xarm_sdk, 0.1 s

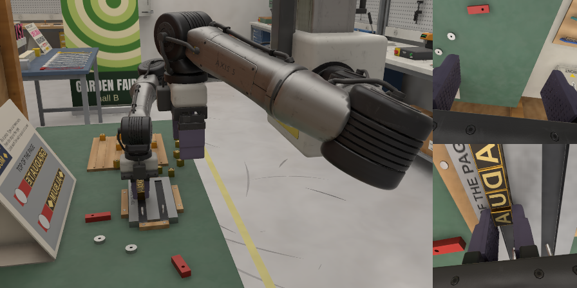R 463 -49 40, 0 0 -100, -100 0 0, 19. L 380 330 310, 0 0 -100, 0 100 0, 94. Base. Camera 464 1016 551, -18 -92 -34, -98 19 0
right.set_servo_cartesian([462.6, -48.7, 39.9, -179.9, -0.2, -90.0])
right.set_gripper_position(173)
left.set_servo_cartesian([379.8, 330.4, 310.1, -180.0, 0.0, -180.0])
left.set_gripper_position(850)
base.move(0.0, 0.0, 0.0)

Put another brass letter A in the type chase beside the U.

right.set_servo_cartesian([462.1, -50.9, 37.9, -179.9, -0.2, -90.0])
right.set_gripper_position(92)
left.set_servo_cartesian([380.1, 330.4, 310.2, -180.0, 0.0, -180.0])
base.move(0.0, -0.1, 0.0)
